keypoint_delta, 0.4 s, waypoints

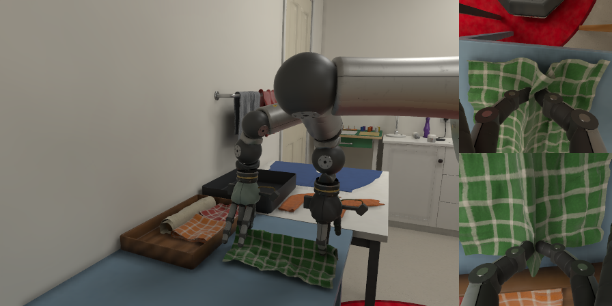R 46 392 860, -2 100 -4, -44 -4 -90, 0, tips 0 -10 145, 23 89 140, 0 7 147, -23 90 139. L 238 391 754, 1 100 4, -44 4 -90, 0, tips 0 8 146, 23 -93 137, 0 -9 147, -23 -94 136. Camera 448, 0 19 98, 100 0 0

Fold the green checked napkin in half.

R501446505493500482493497482t500513494i500500500m500481491r500497502 L498445496504500505504499505t500486493i500508505m500521490r500509506
